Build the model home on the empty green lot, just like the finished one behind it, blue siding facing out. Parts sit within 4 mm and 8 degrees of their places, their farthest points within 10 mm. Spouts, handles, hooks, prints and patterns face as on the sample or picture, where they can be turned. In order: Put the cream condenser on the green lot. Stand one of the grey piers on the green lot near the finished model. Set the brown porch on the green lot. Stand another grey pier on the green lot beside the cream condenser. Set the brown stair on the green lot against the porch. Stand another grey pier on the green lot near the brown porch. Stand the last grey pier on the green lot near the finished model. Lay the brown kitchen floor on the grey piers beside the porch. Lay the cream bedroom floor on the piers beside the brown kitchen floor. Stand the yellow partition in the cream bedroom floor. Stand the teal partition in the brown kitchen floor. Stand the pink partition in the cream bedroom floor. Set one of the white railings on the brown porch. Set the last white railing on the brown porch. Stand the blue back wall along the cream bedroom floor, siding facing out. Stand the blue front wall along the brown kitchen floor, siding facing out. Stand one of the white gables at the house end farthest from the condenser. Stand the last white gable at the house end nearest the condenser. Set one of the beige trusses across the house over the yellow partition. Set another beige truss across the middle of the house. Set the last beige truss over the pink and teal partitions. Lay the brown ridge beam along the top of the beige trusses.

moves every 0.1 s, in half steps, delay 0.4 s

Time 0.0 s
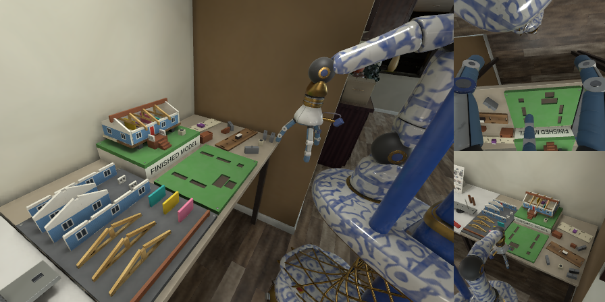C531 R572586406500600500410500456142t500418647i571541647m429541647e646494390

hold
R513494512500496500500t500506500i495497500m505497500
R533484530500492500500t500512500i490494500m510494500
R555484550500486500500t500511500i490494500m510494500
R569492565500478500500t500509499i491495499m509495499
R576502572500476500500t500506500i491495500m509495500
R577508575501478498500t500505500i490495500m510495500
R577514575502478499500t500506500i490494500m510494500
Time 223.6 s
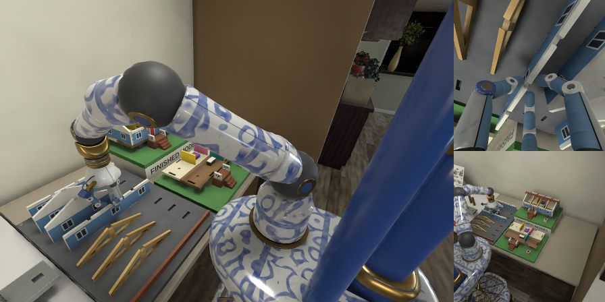C531 R417628367501600499412501548021t500482646i516509646m484510646e474527326

Rt500499500i500499500m505497500
Rm505497499
Rm506497499
Rm506496499
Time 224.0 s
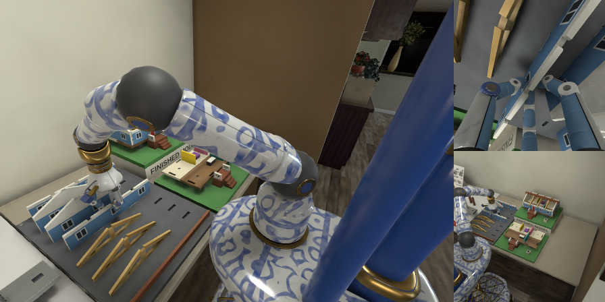C531 R417630367501600499412501548013t500487647i513508647m487508647e474527326

Rt500502499i499500499m502498499
Rt500512494i486493492m513492491
Rt500522488i475486483m524485480
Rt500528482i470482475m532481470
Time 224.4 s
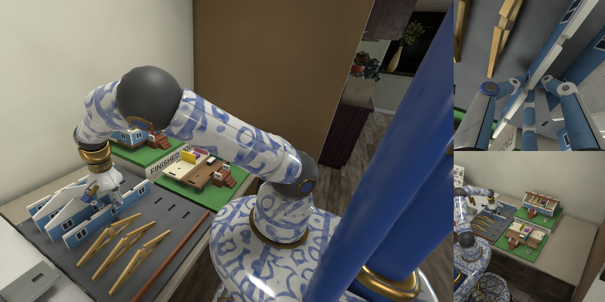C531 R417630367501600499412501548012t500485647i513507647m490506647e474527326

R500496500t500526483i475483479m529481473
R500486500
R500472500m528480473
R500452500i477483479e514482494
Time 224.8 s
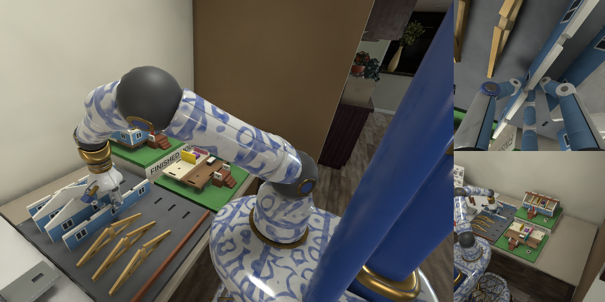C531 R417630367501600499412501548004t500487646i507505644m493505646e474527326

R503434505500504500500e518476495
R508414517500516500500e525466501
R515404529500530500500e527462507
R522414539500542500500i477482480m527479474e522468510
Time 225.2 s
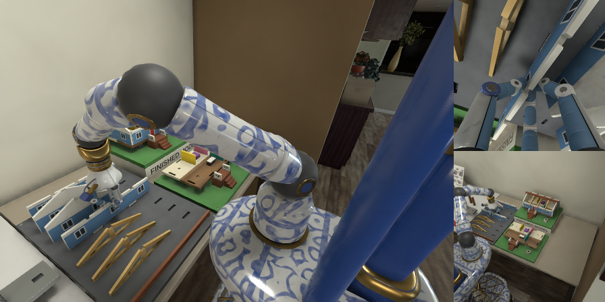C531 R417628367501600499412501548002t500488646i506505644m495505645e475526326

R523432544500550500500e516478511
R523450546500552500500e508488510
R523462544500552500500e504494509
R523468544500554500500
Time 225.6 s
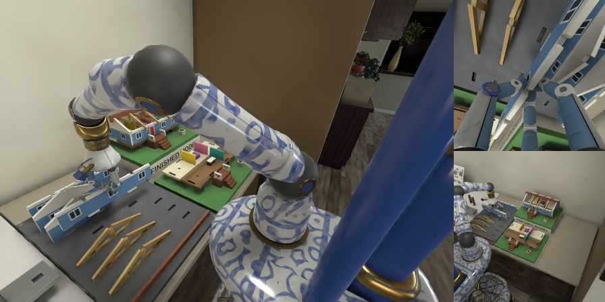C531 R419611370500600499418501558002t500488646i506505644m495505645e480519326

R524472542500554500500
R523476544500554500500
R527478547500554500500i478482480m526478474
R528482551500554500500
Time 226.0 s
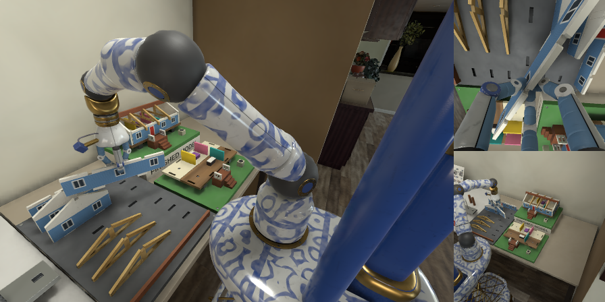C531 R424599380500600499445500584002t500488646i506505644m494505645e482515328

R528484549500552500500e490506514
R528486551500552500500e488510513
R528488551500552500500
R529490554500554500500i479481480
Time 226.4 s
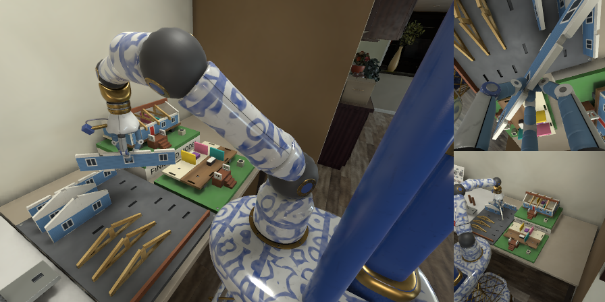C531 R429594389499600499483501598002t500488646i506505644m494505645e482515331

R529492554500554500500
R529496554502552501500
R529498554502552501500
R531500554499554502500i480482481m525478474e484516527
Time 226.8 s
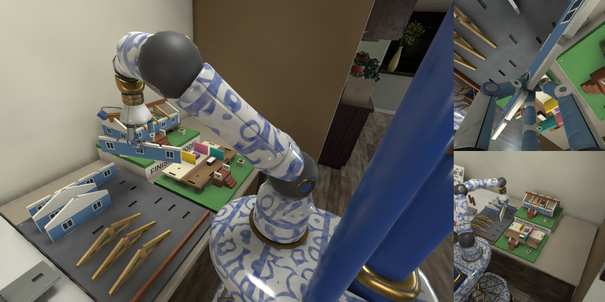C531 R434591400499600499521501598002t500488646i506505644m494505645e480516334

R529502554499554502500
R529504552500552500500
R529506552500552500500
R528508551499552502500
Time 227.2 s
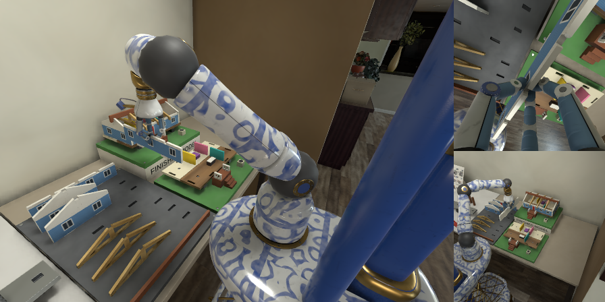C531 R440590412498600500557501582002t500488646i506505644m494505645e478518340

R526510551499552502500
R526514549502554501500t499526483i481481482m525477475e487526534
R527516547502554501500e485528531
R525518544500552500500e489526534
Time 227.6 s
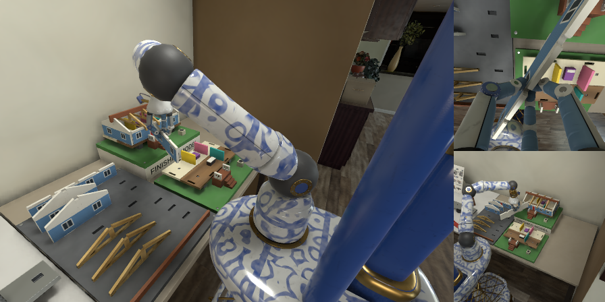C531 R447591423498600500585502553002t500488646i506505644m494505645e475522347

R525520544499554502500e490524537
R525526544499554502500e492528537
R525532546499552502500e493530540
R528546549500550500500e492536544
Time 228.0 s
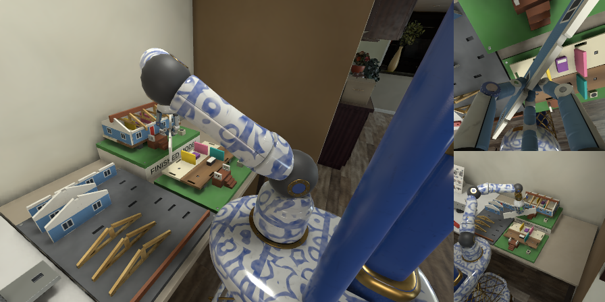C531 R452594433497600501599503517002t500487646i506505644m494504645e473527354

R528558549500548500500t499527482i482482483m524477475e492540544
R521564539502534501500e492538535
R514558525502518501500e494530523
R508536510t500526483i474484477m529482473e495520511
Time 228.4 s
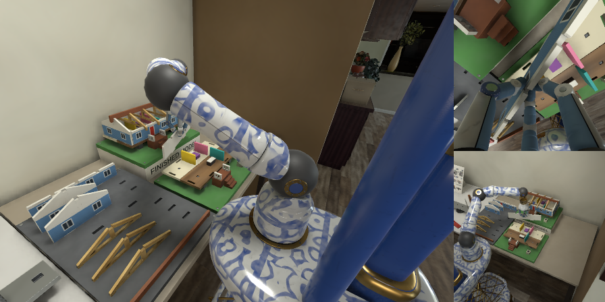C531 R457600443497600501597503477002t500487646i506505644m495504645e471533362

R501512502
hold
hold
hold
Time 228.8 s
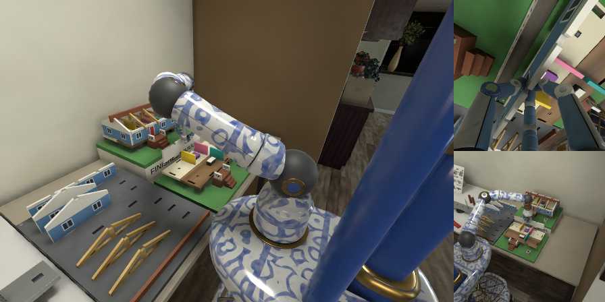C531 R462613451497600501588503453002t500487646i506505644m495504645e469540370

hold
R504502499498500499500
R507504496496502499500
R507506496497502497500
R505506495499502498500
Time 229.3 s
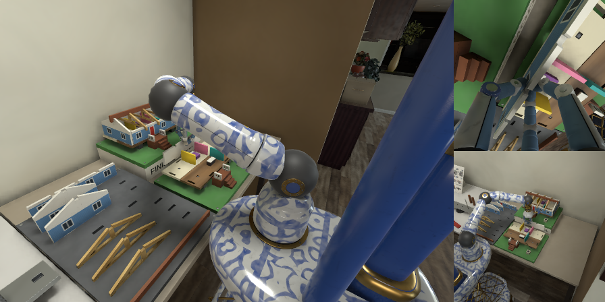C531 R462614452497600502588504453002t500488646i506505644m495505645e469541370

R502508499
R502508501
R502508501
R500508500
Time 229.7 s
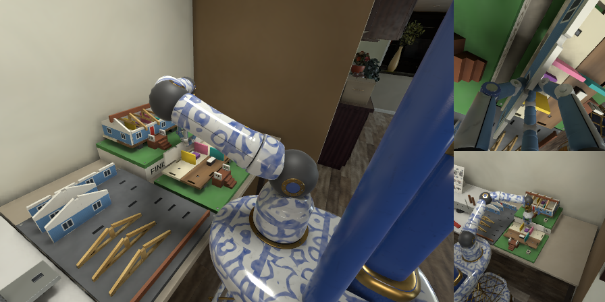C531 R463616451498600500588501452002t500488646i506505644m495505645e469542371

R500510500
R500510500
R500510500
R500512500
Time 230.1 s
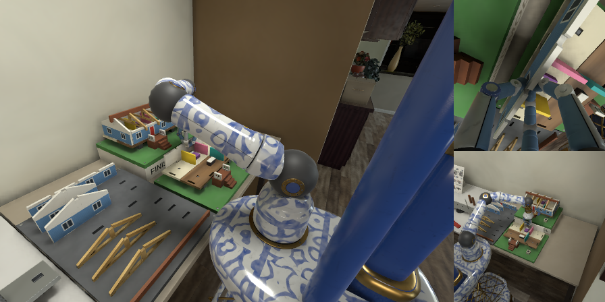C531 R464618451498600500587501452002t500488646i506505644m495505645e469543371

R502512501
R502512501
hold
R500510500
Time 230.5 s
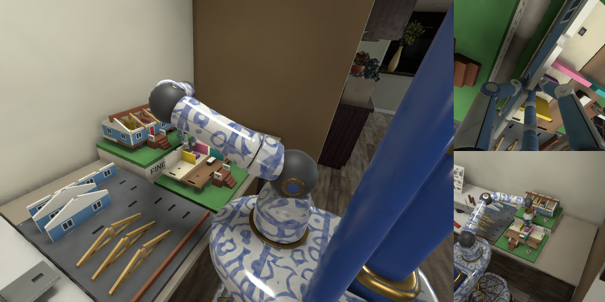C531 R463620451498600500587501452002t500488646i506505644m495505645e469543371

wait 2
R500506500t500513493i486490490m516489488
R500502500t500501500i499500500m501500500
R500500500t500499500i501500500m499500500
Rt500499500i501501500m499501500
Rt500499499i501500499m499500499
Rt500498499i502501499m498501499
